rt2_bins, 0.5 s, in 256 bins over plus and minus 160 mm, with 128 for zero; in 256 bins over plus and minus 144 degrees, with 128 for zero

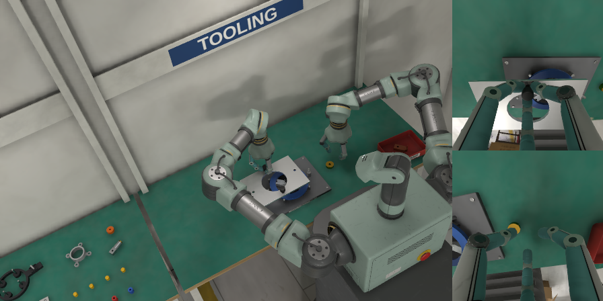R 469 -150 76, 0 0 -100, -66 -75 0, 42, tips 0 -29 146, 25 15 147, -25 14 146. L 532 125 100, -7 0 -100, 49 -87 -4, 12, tips 0 14 145, 12 -7 145, -12 -7 146. Base. Camera -482 547 1535, 62 -18 -76, -45 -88 -16

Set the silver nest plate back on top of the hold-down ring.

0 128 127 128 128 128 128 180 128 128 128 128 128 128 128 128 128 126 99 117 128 128 128 193 128 128 128 128 128 128 128 128 128 128 128 128
